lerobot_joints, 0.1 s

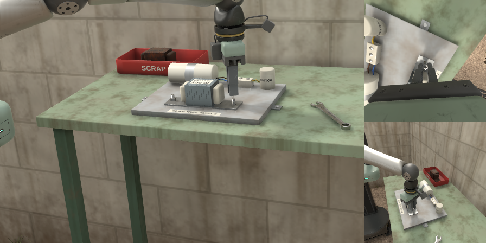R joints -14 68 49 51 -46 77 -156, 628 377 937, 0 0 -100, 46 -89 0, 12. Torso joints 545. Camera 1071 -877 1388, -39 84 -37, 92 39 -8
{"j1.pos": -14.3, "j2.pos": 67.6, "j3.pos": 48.8, "j4.pos": 50.7, "j5.pos": -45.5, "j6.pos": 76.7, "j7.pos": -156.5, "grip.pos": 11, "t1.pos": 544.6}

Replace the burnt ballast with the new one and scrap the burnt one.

{"j1.pos": -14.2, "j2.pos": 68.1, "j3.pos": 48.5, "j4.pos": 51.2, "j5.pos": -45.7, "j6.pos": 75.7, "j7.pos": -156.3, "grip.pos": 0, "t1.pos": 544.7}
